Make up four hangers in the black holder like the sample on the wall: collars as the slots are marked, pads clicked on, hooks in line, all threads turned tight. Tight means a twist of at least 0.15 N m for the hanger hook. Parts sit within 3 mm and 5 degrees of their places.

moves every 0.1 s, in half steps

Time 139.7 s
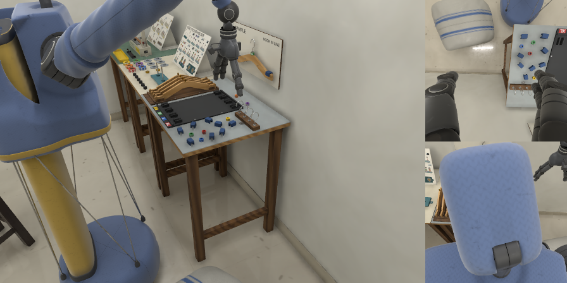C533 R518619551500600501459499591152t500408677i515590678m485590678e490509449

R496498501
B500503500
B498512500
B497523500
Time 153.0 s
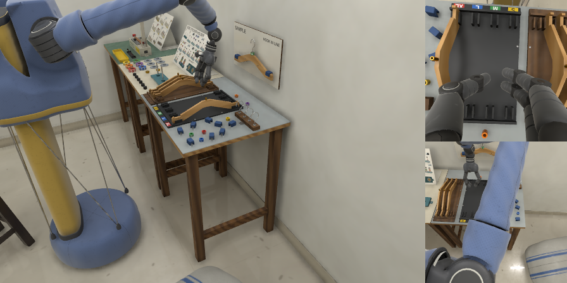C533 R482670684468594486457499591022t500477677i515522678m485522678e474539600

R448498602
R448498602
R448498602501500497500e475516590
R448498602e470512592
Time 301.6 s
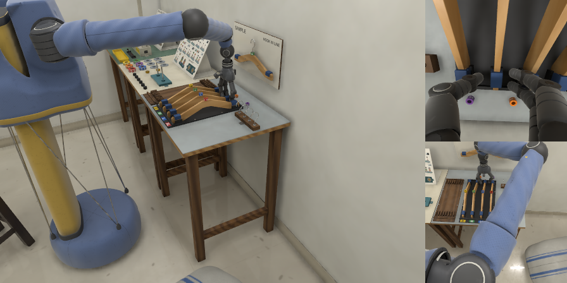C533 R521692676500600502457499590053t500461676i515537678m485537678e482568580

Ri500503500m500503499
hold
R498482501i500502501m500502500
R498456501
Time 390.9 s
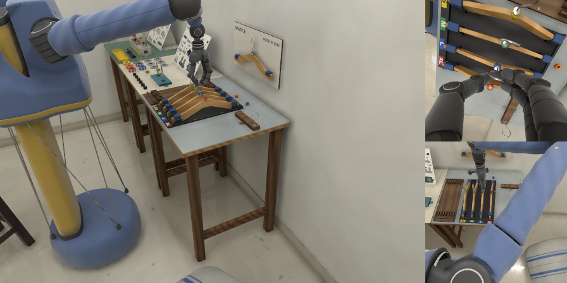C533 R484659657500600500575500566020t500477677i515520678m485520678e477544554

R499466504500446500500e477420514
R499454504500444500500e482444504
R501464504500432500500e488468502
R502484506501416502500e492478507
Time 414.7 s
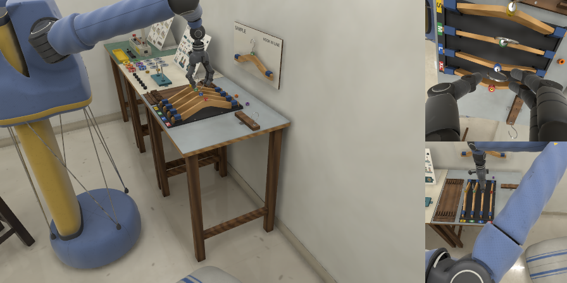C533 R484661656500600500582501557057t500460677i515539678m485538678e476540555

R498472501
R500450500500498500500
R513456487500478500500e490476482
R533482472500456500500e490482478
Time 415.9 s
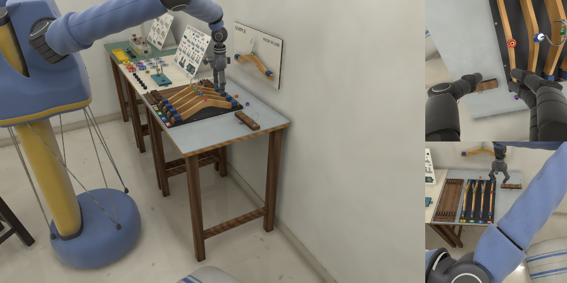C533 R512661634500600500479500598056t500460677i515539678m485538678e471533542

R558514453500426500500e499502490
R557512456500428500500e499498496
R557512456499428498500e501508491
R555512456499428498500e506526485
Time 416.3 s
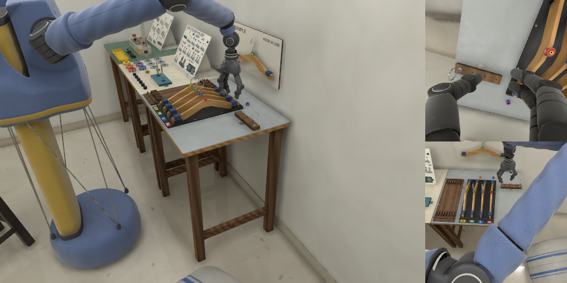C533 R525664624499600500432499573056t500460677i515539678m485538678e471533540

R554512454499430498500
R557514456499430498500e507530489
R556512458499430498500e508530493
R553512457500430500500e508526499
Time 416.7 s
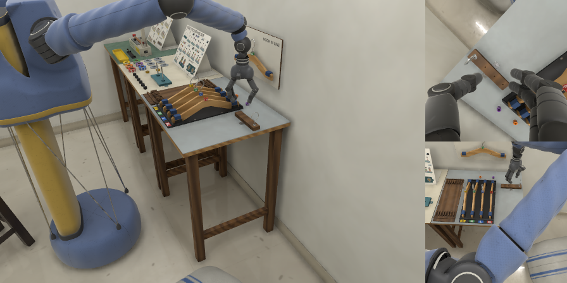C533 R537668614499600500404499529056t500460677i515539678m485538678e472538537

R554512459500432500500e509536495
R551514462499434498500e513558487
R541516465499446498500e512562485
R530516475499460498500e509542495
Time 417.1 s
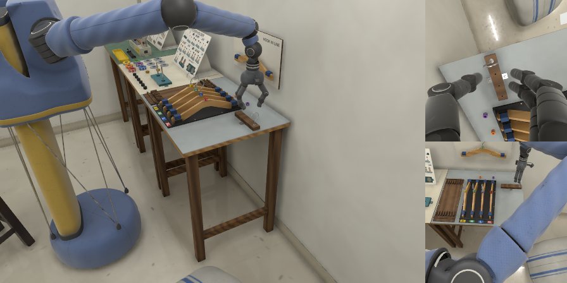C533 R548672606499600500401499486056t500460677i515539678m485538678e474547535

R516512486499476498500
R503502497499490498500
R498496501
hold
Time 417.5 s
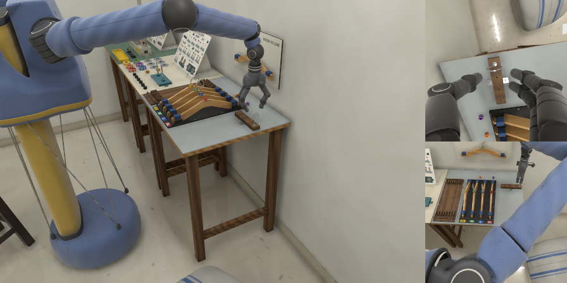C533 R549673605500600500402500478056t500460677i515539678m485538678e474549534

hold
R501508502
R505522503
R505532503
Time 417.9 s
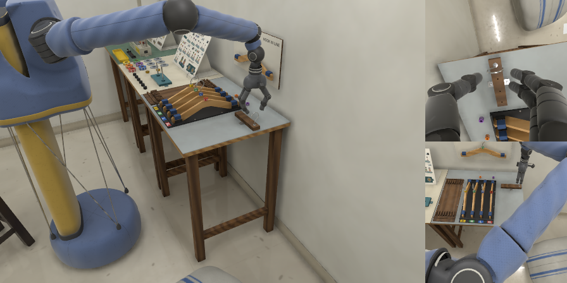C533 R551676605500600500402500478056t500460677i515539678m485538678e475550535

R501534504
R496532501
R496526501e508534504
R498516501
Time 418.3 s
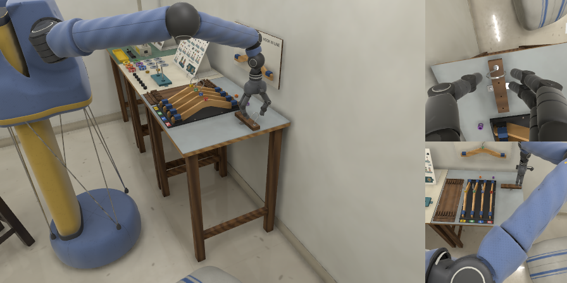C533 R551683605500600500402500478056t500460677i515539678m485538678e476555536

hold
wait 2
R496496501
R496496501500498500500t500505500i500495500m500495500
R497496499t500511500i500489500
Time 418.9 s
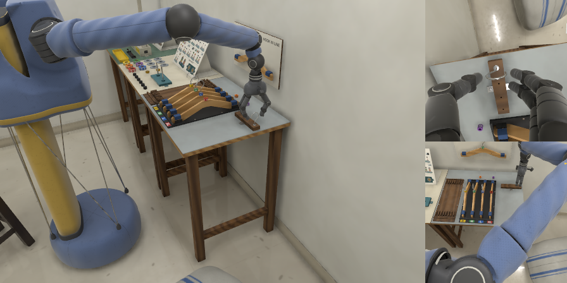C533 R551684605500600500403500478054t500461677i515538678m485538678e476556536

R497496499500498500500t500505500i500495500m500495500
R497496499500498500500t500505500i500495500m500494500
Rt500500499i500500499m500494500
Rt500502499i500498499m500499499
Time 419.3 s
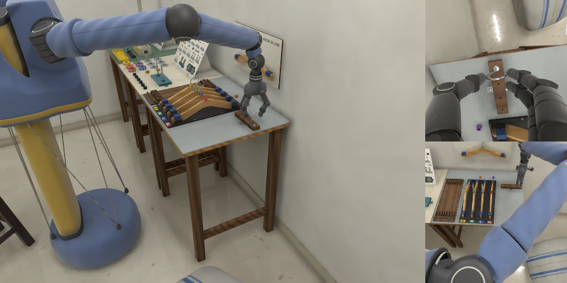C533 R551684605500600500403500476041t500468677i515532678m485530678e476556536

Rt500505499i500496499m500499499
hold
hold
Ri500495500m500499500
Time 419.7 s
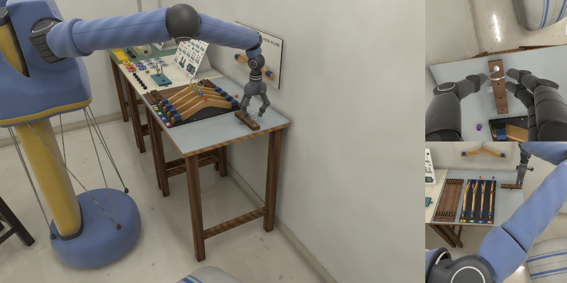C533 R551684605500600500403500477039t500469676i515532678m485530677e476556536

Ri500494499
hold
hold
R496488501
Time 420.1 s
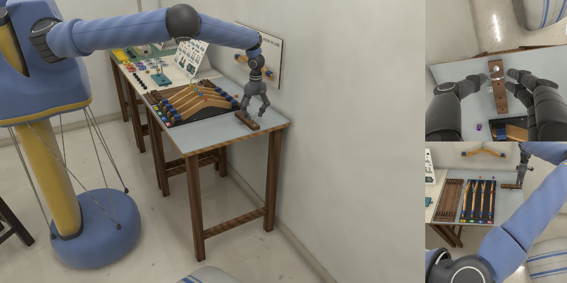C533 R551684605500600500403500477038t500469676i515532678m485529677e476556536

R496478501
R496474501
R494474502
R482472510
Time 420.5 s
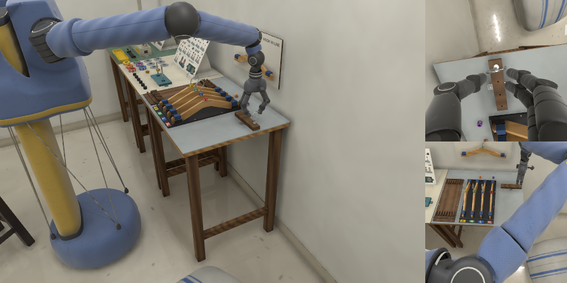C533 R550680605500600500403500477035t500471676i515528677m485529677e475554535

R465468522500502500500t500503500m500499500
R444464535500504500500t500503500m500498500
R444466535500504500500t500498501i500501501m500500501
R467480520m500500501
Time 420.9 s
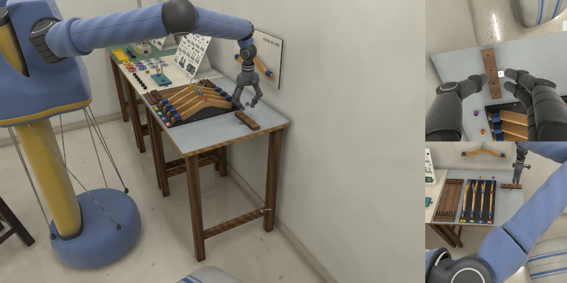C533 R541673611501600500402501479031t500474676i515527677m485528678e474551532

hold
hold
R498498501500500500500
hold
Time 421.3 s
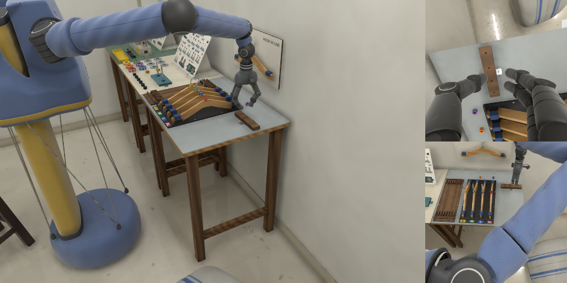C533 R540673612500600500402500479034t500471677i515528678m485528678e474551532

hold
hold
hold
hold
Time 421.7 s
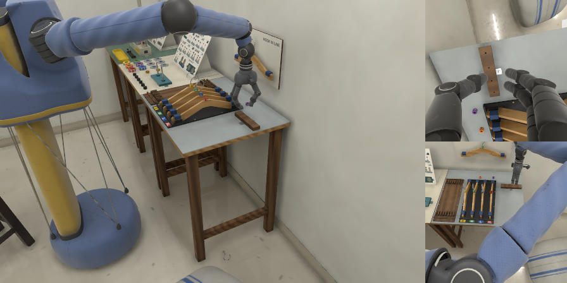C533 R540673612500600500402500479034t500471677i515528678m485528678e474551532

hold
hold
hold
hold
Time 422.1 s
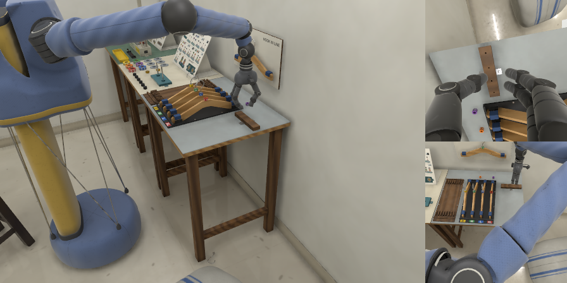C533 R540673612500600500402500479034t500471677i515528678m485528678e474551532

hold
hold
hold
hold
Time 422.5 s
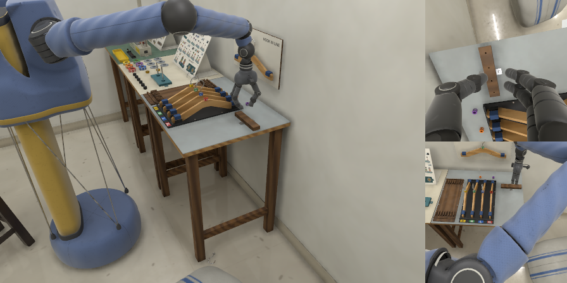C533 R540673612500600500402500479034t500471677i515528678m485528678e474551532

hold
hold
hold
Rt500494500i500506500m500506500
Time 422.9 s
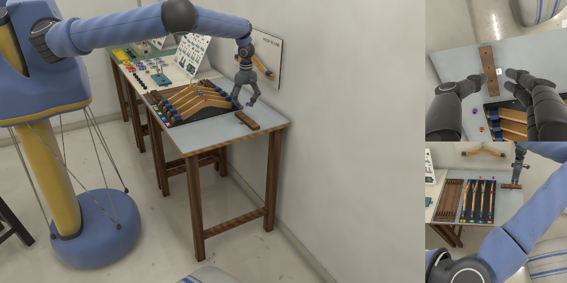C533 R540673612500600500402500479034t500471677i515528678m485528678e474551532

Rt500492500i500508500m500507500
Rm500506500
hold
hold
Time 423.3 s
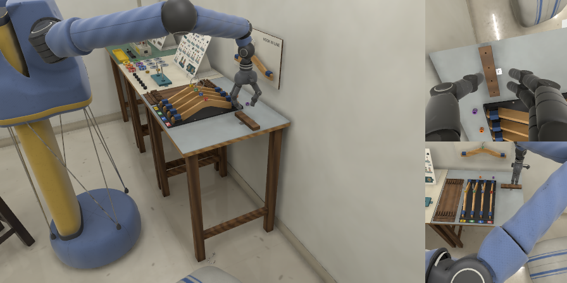C533 R540673612500600500402500479049t500463677i515535678m485535678e474551532

hold
R498496494
R505496477
R512494454
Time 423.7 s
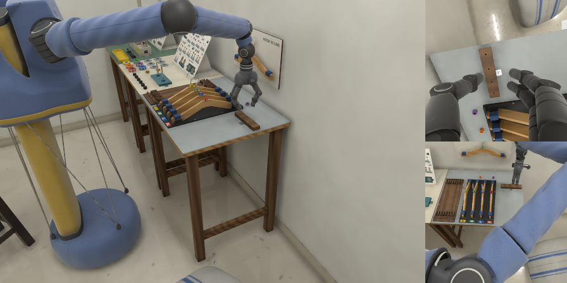C533 R541673609500600500402500479050t500463677i515536678m485535678e473551531

R519494430
R525494416
R528496406e487506460
R527496404e485502461
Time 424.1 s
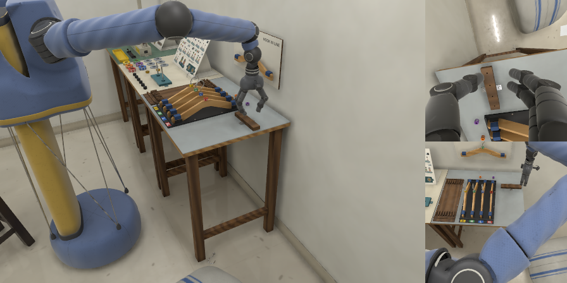C533 R546672592500600500402500479050t500463677i515536678m485535678e470551521

R528494402
R527494404
R528494408
R523494418
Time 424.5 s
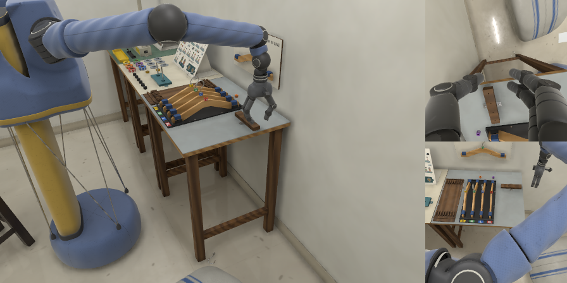C533 R553672571500600501402500479050t500463677i515536678m485535678e466552512

R517496437
R511496458e499504496
R504496482e501500504
R499494496
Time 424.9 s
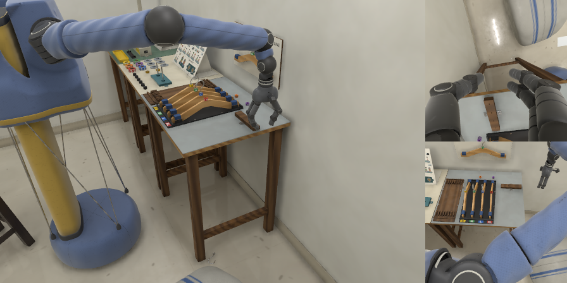C533 R556672561500600501402500479050t500463677i515536678m485535678e465552509

hold
hold
hold
hold
Rt500495501i500504501m500505501
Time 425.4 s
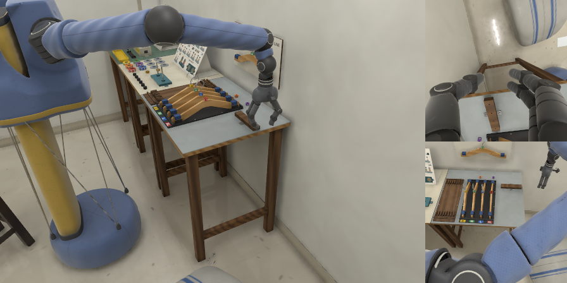C533 R556672561500600500402500479050t500463677i515536678m485535678e464552509

Rt500484504i500519504m500520504
Rt500464505i500536504m500536504
Rt500454499i500540500m500540500
Rt500464496i500535496m500534496
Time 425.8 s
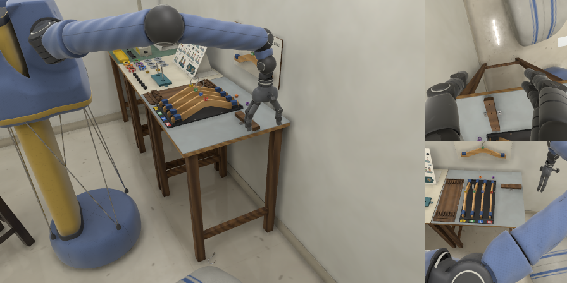C533 R556672561500600500402500479133t500420680i515575682m485575682e465552509

Rm500521495
Rt500492497i500510497
hold
Rt500501499i500500499m500499499
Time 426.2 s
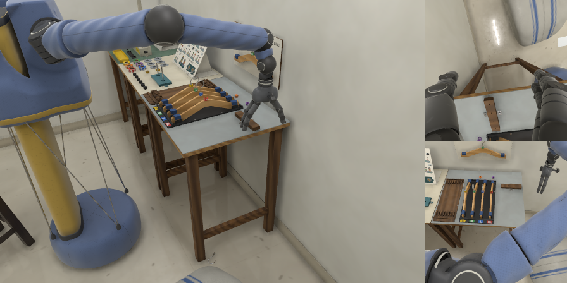C533 R556672561500600500402500479152t500408677i515590678m485590678e465552509

R489500497500490500500t500510500i500491500m500490500
R478506491500478500500t500512500i500488500m500488500
R463512483500464500500t500511500i500489500m500488500
R451516479500452500500t500508500i500489500m500489500
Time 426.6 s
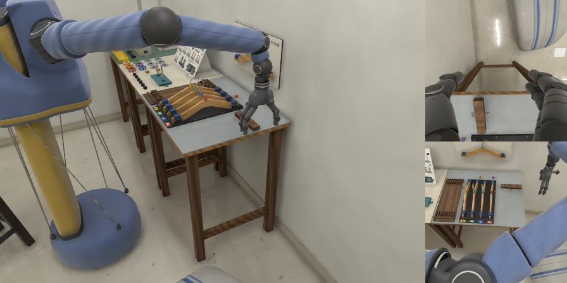C533 R550674559500600500408500460131t500422677i515576678m485575678e462552505

R443520475500444500500t500506500i500489500m500489500e478526453
R442522473501440502500t500506500i500491500m500496500e475526451
R442526473501438502500t500506500i500496500m500496500e474520454
R441526475501438502500t500501500i500501500m500499500e475520458
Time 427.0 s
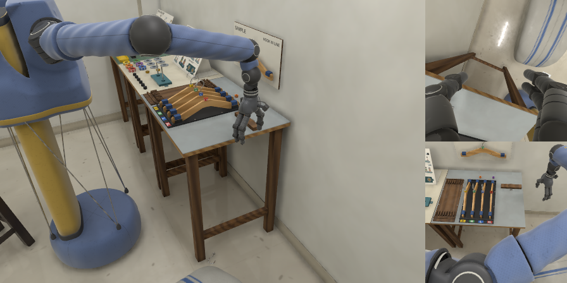C533 R538680553500600500436500424115t500430677i515567678m485567678e456556494

R439532476500438500500i500497500m500495500e475534456
R441538475500438500500t500502500i500498500m500498500e472536454
R444542477501438502500t500501500i500499500m500499500e477536463
R442548479501438502500t500506500i500497500m500497500e478542465
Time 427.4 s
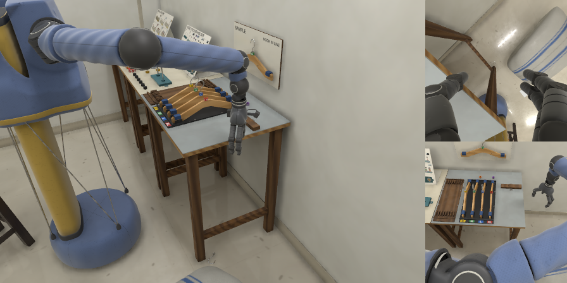C533 R526689548500600500477500403113t500430677i515566678m485565678e450562484

R443552481500438500500t500501500i500501500m500501500e475542464
R445556480500438500500t500503500i500498500m500498500e477544468
R447554480500442500500t500501500i500501500m500502500e478542472
R449552481501446502500
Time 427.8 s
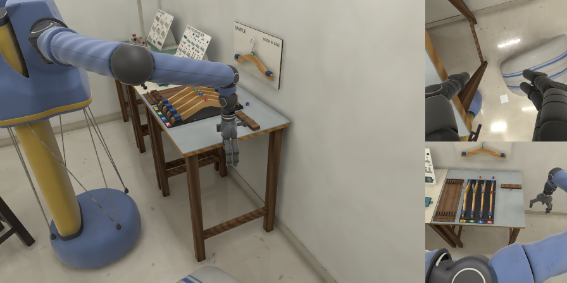C533 R515702543500600500522500402109t500433677i515565678m485565678e444571476

R458542487503454501500
R470530491502466499500e483530480
R481516494500480500500e489528487
R491504497
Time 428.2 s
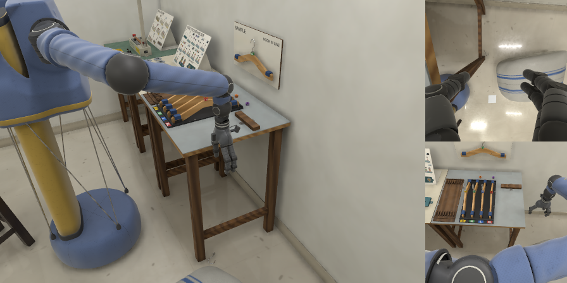C533 R510708541500600500543500410110t500433677i515565678m485566678e441576473

hold
R496498501
hold
R498498501
R498504501
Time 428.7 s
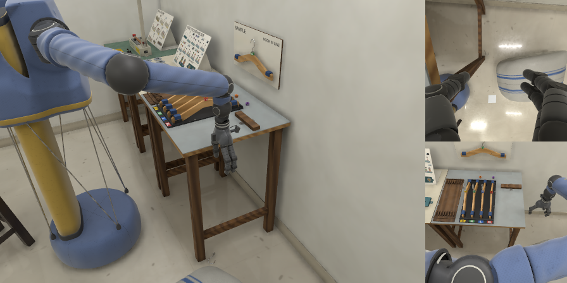C533 R510708541500600500543500410110t500433677i515565678m485566678e441576472

R498510501e501516502
R498516501e499524498
R498522501e500534500
R499528503e503536501
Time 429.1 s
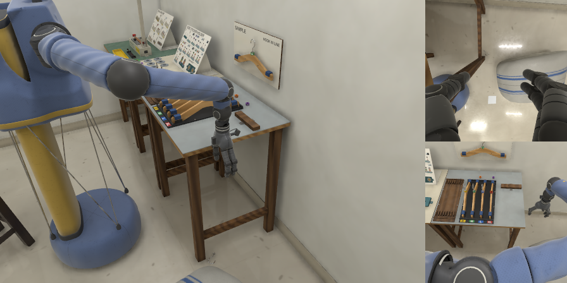C533 R510713541500600500543500410110t500433677i515565678m485566678e441580472

R496538501e503540501
R496542501e503540503
R498546501e503546503
R498546501e503548503
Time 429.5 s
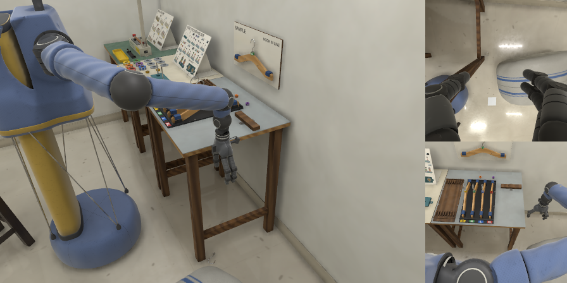C533 R510724541499600500543500410110t500433677i515565678m485566678e441589473

R498542501e500546500
R499540503e501548502
R499542503e501550502
R498542501e501548502
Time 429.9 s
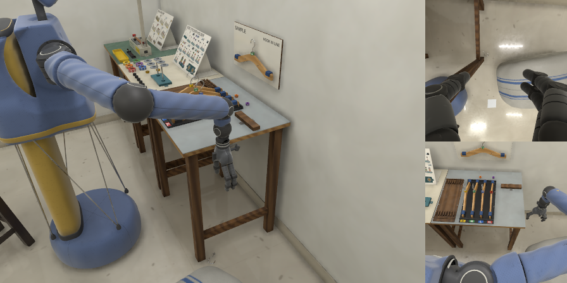C533 R510733541500600500543500410110t500433677i515565678m485566678e441599473

R498544501e501548502
R498542501e501548502
R498542501e501548502
R498542501e500548500
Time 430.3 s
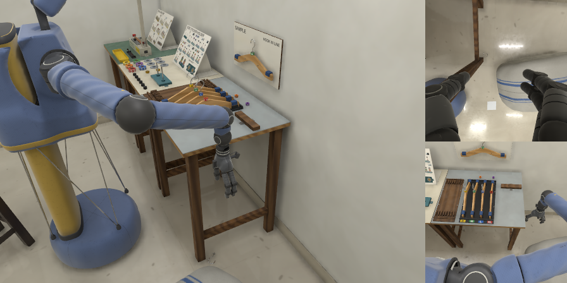C533 R510743541500600500543500410110t500433677i515565678m485566678e441609473

R498542501e501548502
R498542501e501550502
R498544501e500548500
R498540501e501548502
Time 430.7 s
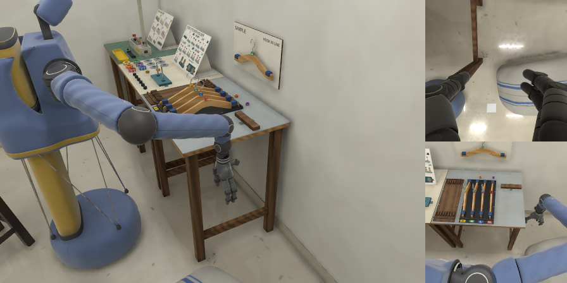C533 R510754541500600500543500410110t500433677i515565678m485566678e441619473

R498540501e501548502
R499542503e503548501
R498542501e503546501
R498536501e500538500
